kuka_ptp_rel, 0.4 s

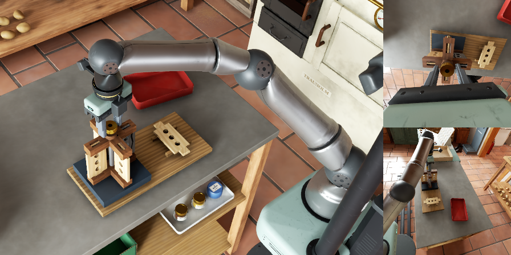R joints -26 49 64 50 -43 100 -122, 436 484 221, 0 0 -100, 21 -98 0, 42. Torso joints 371. Base. Camera -283 911 1183, 47 -46 -75, -62 -78 9

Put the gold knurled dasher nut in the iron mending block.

PTP_REL {A1 -0.28, A2 -0.14, A3 -0.08, A4 -0.65, A5 0.03, A6 0.54, A7 -0.20}
GRIP(20.5)
